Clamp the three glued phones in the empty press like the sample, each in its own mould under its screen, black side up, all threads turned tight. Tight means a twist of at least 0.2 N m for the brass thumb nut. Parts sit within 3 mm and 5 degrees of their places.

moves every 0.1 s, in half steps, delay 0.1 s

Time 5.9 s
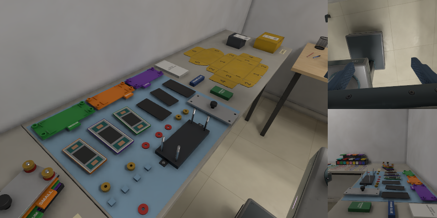C539 R647566398500600500569500573110e654484314

hold
B502500503
B507500513
B515500527
B523501541
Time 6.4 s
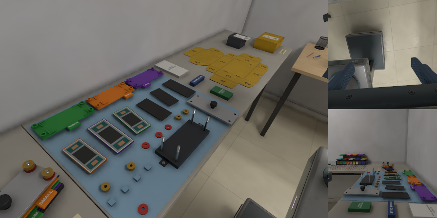C539 R644566399500600500567500574110e653484314

R496500501 B530501553
B535502562
B540503570
B544503577
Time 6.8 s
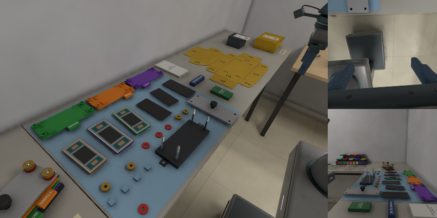C539 R617566404500600500553500585110e640484323

B546503579
B547504581
B546504581
B544504578
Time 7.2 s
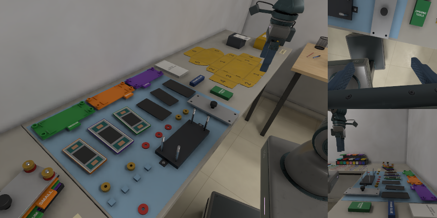C539 R586566404500600500535500594110e627484328

B541503570
B537503563
B532502554
B526502543
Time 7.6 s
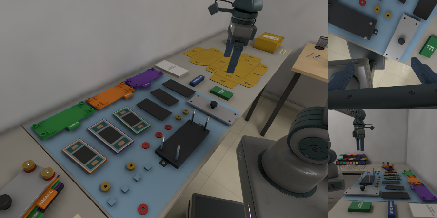C539 R555566397500600500515500599110e610484332

B519501530
R503500500 B511501517
hold
R504500502
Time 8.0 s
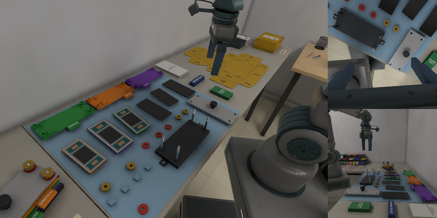C539 R543566393500600500508500600110e602484332

hold
hold
hold
R482516526500518500490 B500500500
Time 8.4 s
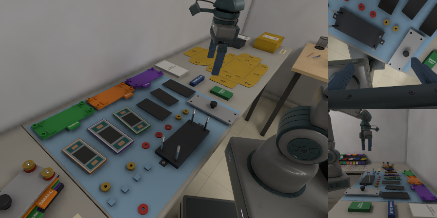C539 R544567394500600500508500600110e602484332

R463534553500540500500
R441552579500560500500
R435560590500570500500
R432564595500574500500
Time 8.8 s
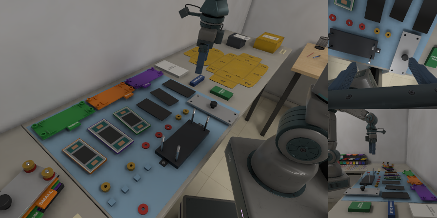C539 R534575407500600500544500590100e584485343

R430566600500574500500
R430564600501574502500
R430564600503576500500
R430564600503576500500
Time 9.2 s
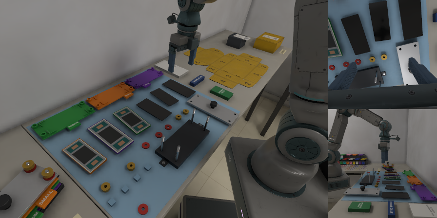C539 R520589428501600500583500556100e561493360

R429566598501576502500
R429564598501576502500
R430564600501576502500
R427564599501574502500
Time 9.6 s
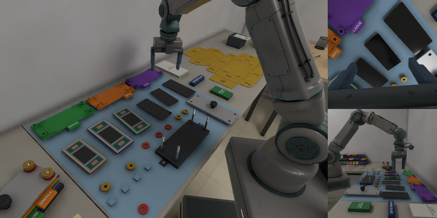C539 R508600445501600500599499512100e546505371

R430564600501574502500
R429564598501576502500
R430562597501574502500
R441552579501560502500
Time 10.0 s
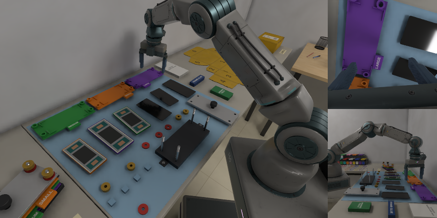C539 R493613465500600499592499460100e532529387

R459538559501544502500
R478516530501524502500
R491504511
hold
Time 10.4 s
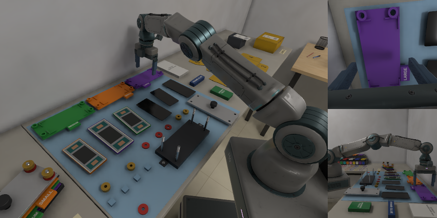C539 R486620475500600500578499437100e530551400

hold
R500520500
R500538500501500502500
R500548497
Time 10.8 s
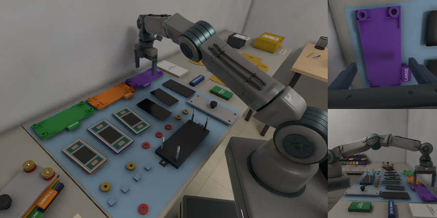C539 R486622475500600500578500437100e530551400

R499538498503498503500
R499530498
R500520500
R500512500
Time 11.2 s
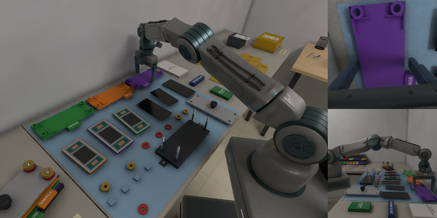C539 R486630475498600501578502438100e529553399

hold
hold
hold
R500500500500500500476
hold
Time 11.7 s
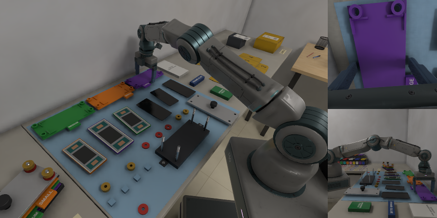C539 R486631475498600501578502438100e528553399

hold
hold
R503488495
R508466482
R518452456
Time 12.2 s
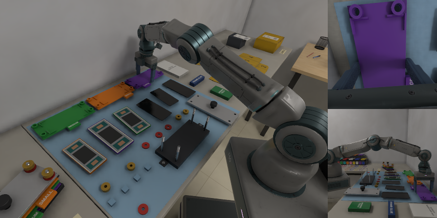C539 R486631475499600501578502438087e528553399

R531458423
R542468395
R549472382
R552470376
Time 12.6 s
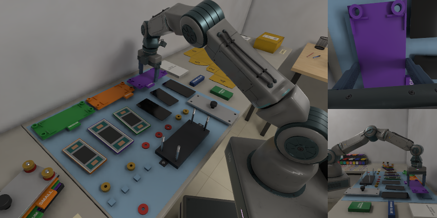C539 R491623461498600502578503438087e528532386

R554470375
R554470375
R554472375
R551472375
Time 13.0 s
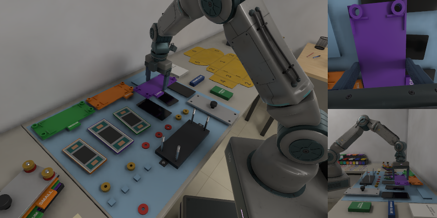C539 R503616433498600502578503438087e537507363

R552470376
R552470376
R550470378
R549470376
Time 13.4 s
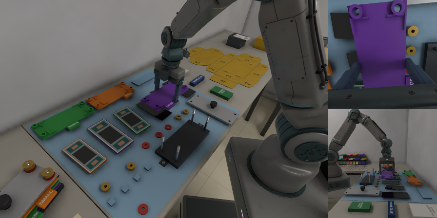C539 R512611410498600501578503438087e548497351

R550470378
R552470376
R550470378
R544482394
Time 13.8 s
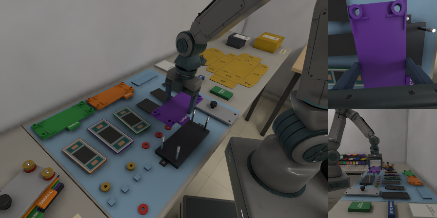C539 R524605382498600501578503438087e577485338

R529508433
R512524468
R502520490
R500506497
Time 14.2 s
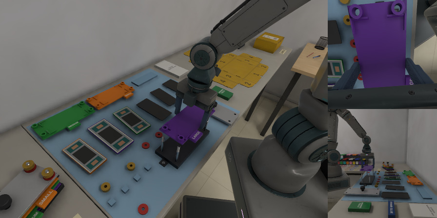C539 R529606369498600501578502438087e583485338

hold
hold
hold
R498510501
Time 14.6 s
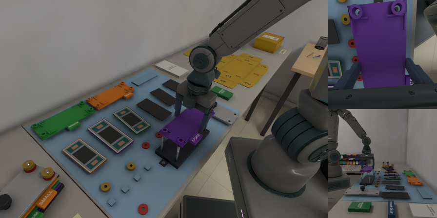C539 R529607369498600501578502438087e582485338

R498522501502500499500
R498526501
R501522502
R501526502
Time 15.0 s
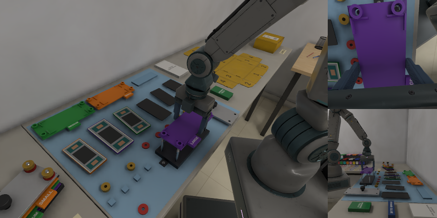C539 R529611369499600502578502438087e578485337

R500532500
R500532500
R500524500
R501514502
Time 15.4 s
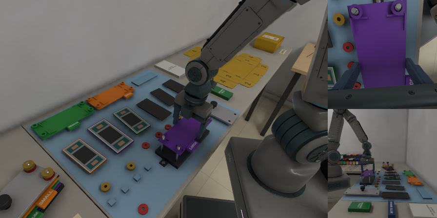C539 R529617369499600502578502438087e570487337

hold
hold
hold
R499528498
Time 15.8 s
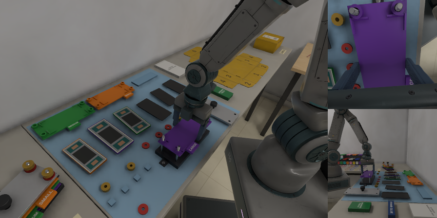C539 R529619369499600502578502438087e568487337

R499554498
R500560500
R501542502
R502520499
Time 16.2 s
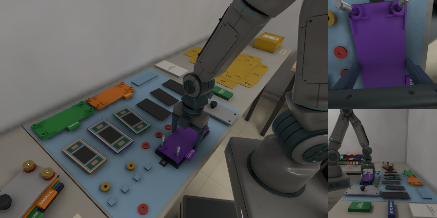C539 R529628369499600502578502438087e558491338

R500506500
R502502499
hold
R500500500
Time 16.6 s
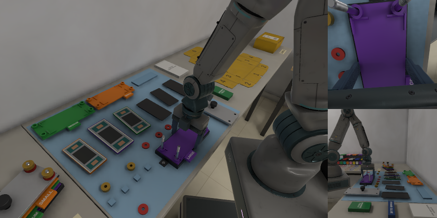C539 R529629369499600502578502438087e556492340

hold
hold
R500500500500500500511
hold
hold
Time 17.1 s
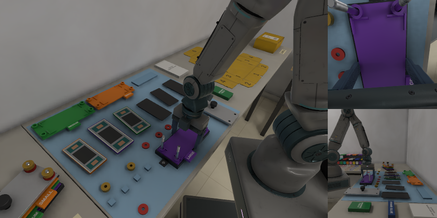C539 R529629369499600501578502438098e556492340

hold
R496494501500498500500
R484476500500490500500
R466466500500476500500
R433474502499454498500
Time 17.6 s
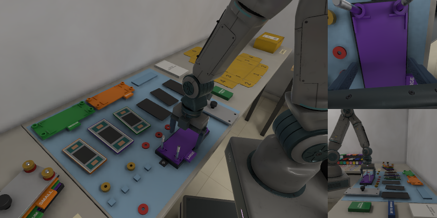C539 R527626369499600501581502442098e558491338

R405492503500436497500
R388500501500426497500
R387500500500424500500
R386500503500424500500
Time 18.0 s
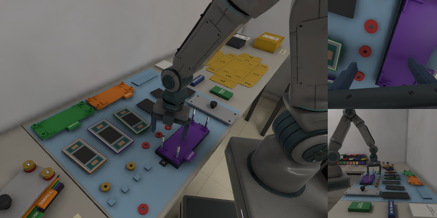C539 R508624370500600501599500483098e548495339

R386500503500424500500
R385500501500422500500
R386500503498424501500
R386500503497424500500
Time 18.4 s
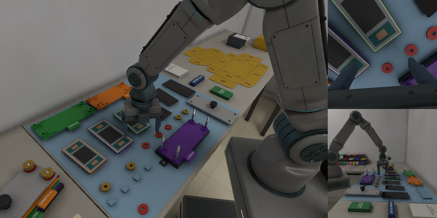C539 R484624370500600501593500537098e537503343

R393500502498430501500
R415500499500442500500
R442500500500460500500
R470500499500480500500
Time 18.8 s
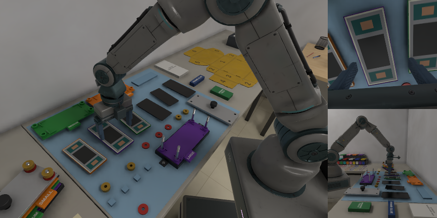C539 R465624371501600500567500574098e528511347

R491498502500494503500
hold
hold
R498520501500500500492
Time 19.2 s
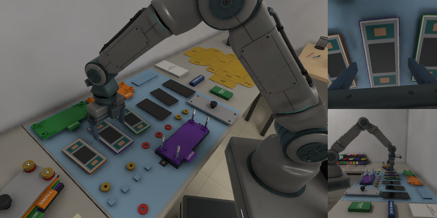C539 R462624371500600500563500578098e528511347

R498536501
R500538503
R501524502
R503512500
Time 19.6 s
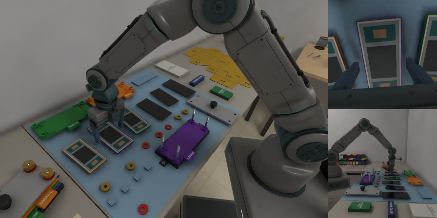C539 R462630371500600500563500578090e525514348

R500504500
hold
hold
R500498500500500500481
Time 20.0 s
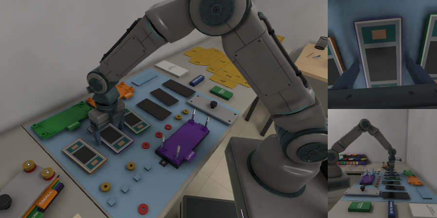C539 R462631371500600500563500578090e525514348

hold
R500500500
hold
R500494500500500500494
R500464500
R507432499500504500500
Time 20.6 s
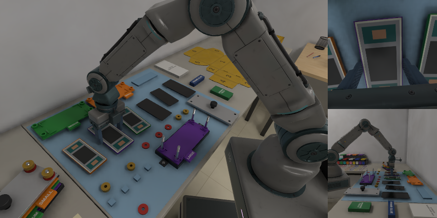C539 R462630371500600500563500578076e526513348

R536412498500524500500
R570414498500546500500
R597434499500564500500
R611458497500574500500
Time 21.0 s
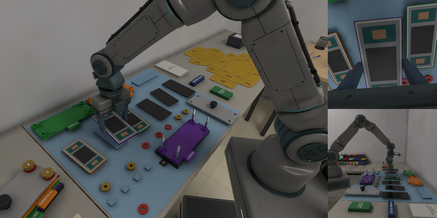C539 R469615371499600500574500567076e535504345

R616476498500578497500
R616478498500578497500
R616476498500578500500
R616476498500578500500
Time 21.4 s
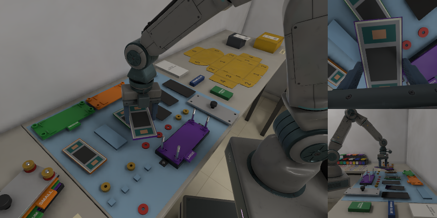C539 R492609370500600501598500520076e552493339

R616476498500578500500
R614480497499578498500
R611502497499574498500
R598530498500566500500
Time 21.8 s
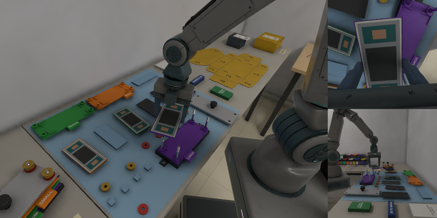C539 R516604369499600501594501465076e573486338

R560570499500542500500
R523596499
R503590503500502497500
R501562502
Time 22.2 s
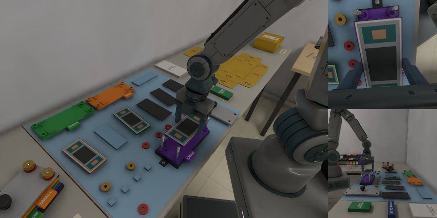C539 R529617369499600500578501437076e571487339

R503530500
hold
hold
hold
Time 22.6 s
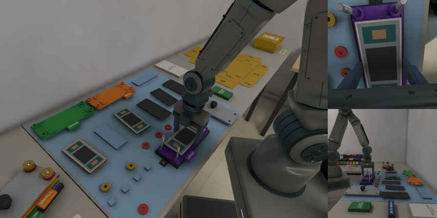C539 R529625369500600500578500437076e561490340

hold
R498504501
R500510500
R500516500
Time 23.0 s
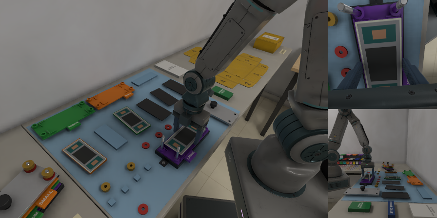C539 R529625369500600500578500438076e561490340

R500514500
R500508500
hold
R500500500
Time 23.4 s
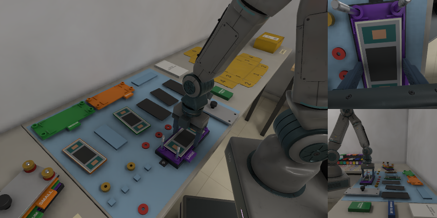C539 R529628369500600500578501438076e558491341

hold
R500502500500500500511
hold
hold
hold
